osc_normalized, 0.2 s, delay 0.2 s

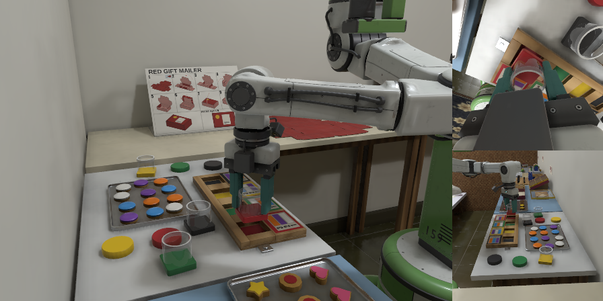R 640 195 70, 0 0 -100, 78 -63 0, 51. Base. Camera 811 800 372, -19 -94 -30, -98 20 -1

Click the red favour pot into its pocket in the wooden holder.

[0.000, 0.004, -0.007, 0.000, 0.000, 0.000, -0.02, 0.000, 0.000, 0.000]
